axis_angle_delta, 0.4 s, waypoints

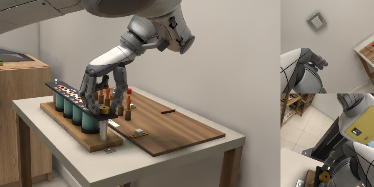R 469 -259 98, 0 2 -100, -95 30 0, 24, tips 15 30 134, 26 71 135, 6 70 135, -11 45 65. L 540 341 305, 0 0 -100, -100 0 0, 104, tips 9 10 133, 25 -112 135, 6 -113 135, -11 -113 131. Base. Camera 111 -868 343, 58 76 -28, 81 -59 7

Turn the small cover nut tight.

right position: -0.1 0.0 0.0; rotation: -0.02 -0.01 1.00 52.6; gripper: 2.6; thumb: 0.0 0.1 0.0; index: -0.1 0.1 0.0; middle: 0.1 0.1 0.0; ring: 0.0 -0.1 0.6
left position: 0.0 0.1 0.0; rotation: -0.99 0.03 -0.15 0.1
base: 0.0 0.0 0.0
